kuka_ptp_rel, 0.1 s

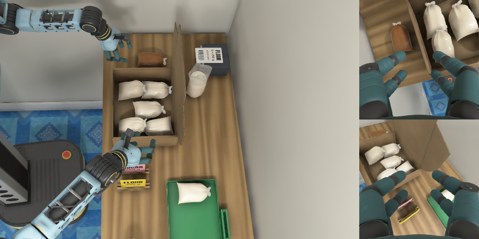R joints 35 71 -54 118 68 -33 77, 508 -186 332, 56 52 -65, 77 -61 17, 39, tips 18 -28 131, 19 28 131, -19 28 131, -19 -28 131. L joints 0 18 -10 112 13 -82 81, 482 233 208, 43 -3 -90, -39 -91 -16, 41, tips 19 29 131, 19 -29 131, -19 -29 131, -19 29 131. Torso joints 919. Base. Camera 457 -600 1465, 14 39 -91, 98 -15 9

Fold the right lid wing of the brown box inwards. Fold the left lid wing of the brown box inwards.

R: PTP_REL {A1 -0.05, A2 -0.51, A3 -0.37, A4 -1.76, A5 3.52, A6 0.62, A7 -4.76}
R: GRIP(39.8)
L: PTP_REL {A1 2.23, A2 1.48, A3 0.71, A4 -0.95, A5 3.66, A6 -0.65, A7 -4.12}
L: GRIP(27.5)
